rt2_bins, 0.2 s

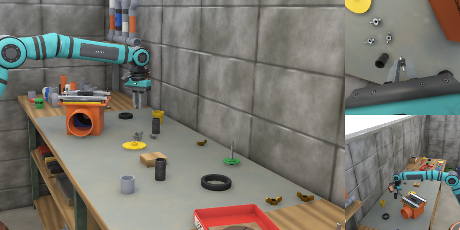R 805 367 123, 0 0 -100, -86 51 0, 17. Camera 780 -1529 547, 9 97 -24, 100 -9 2

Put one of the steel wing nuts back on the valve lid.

0 115 135 171 128 128 124 255
